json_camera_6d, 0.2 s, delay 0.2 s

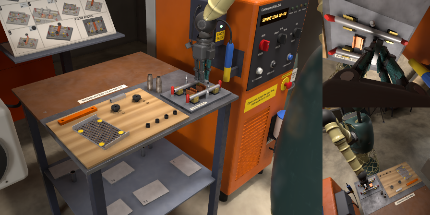R 174 -134 1311, 0 86 51, 76 -33 55, 15. Camera 646, -1 -86 -52
{"arm": {"position": [0.174, -0.134, 1.311], "rotation": [-0.647, -0.390, 0.655, 0.763, -0.334, 0.554], "gripper": 0.015}}

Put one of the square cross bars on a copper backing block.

{"arm": {"position": [0.175, -0.131, 1.313], "rotation": [-0.647, -0.391, 0.655, 0.763, -0.334, 0.553], "gripper": 0.000}}
